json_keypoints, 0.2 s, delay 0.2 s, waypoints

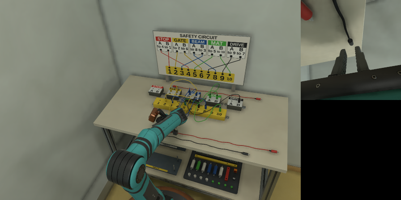R 423 157 50, -1 76 -64, -100 -1 0, 21. Base. Camera -440 -353 1150, 66 38 -66, 39 -91 -14
{"arm": {"points": [424.8, 65.2, 127.0, 443.6, 157.3, 49.7, 403.1, 156.8, 49.8]}, "base": [0.0, 0.0, 0.000]}

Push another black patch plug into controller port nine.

{"arm": {"points": [422.8, 102.2, 96.4, 442.9, 194.0, 19.1, 402.4, 194.0, 19.2]}, "base": [-0.2, -0.1, 0.000]}
